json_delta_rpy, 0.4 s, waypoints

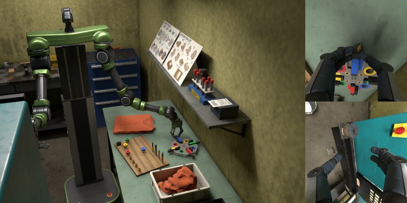R 777 -341 368, 67 -7 -74, 74 -7 67, 70, tips 0 -44 146, 12 43 147, -12 43 147. L 347 691 49, 8 -5 -100, -5 100 -6, 14, tips 0 16 144, 12 -15 147, -12 -15 147. Base. Camera 2133 -184 1386, -83 31 -46, 36 93 -1

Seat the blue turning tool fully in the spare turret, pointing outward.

{"right": {"position": {"x": -0.1, "y": -0.3, "z": 0.0}, "grip": 0.56, "thumb": {"thumb_x": 0.0, "thumb_y": -1.0, "thumb_z": -0.1}, "index": {"index_x": 0.0, "index_y": 0.7, "index_z": 0.1}, "middle": {"middle_x": 0.0, "middle_y": 0.7, "middle_z": 0.1}}, "left": {"position": {"x": 2.6, "y": -0.3, "z": -4.0}, "rotation": {"roll": 0.0, "pitch": -0.2, "yaw": 0.0}, "grip": 0.00, "thumb": {"thumb_x": 0.0, "thumb_y": -23.2, "thumb_z": -11.1}, "index": {"index_x": 0.0, "index_y": 21.9, "index_z": -9.8}, "middle": {"middle_x": 0.0, "middle_y": 21.7, "middle_z": -10.8}}, "base": {"forward": -0.1, "left": -0.2, "turn_left": 0.0}}
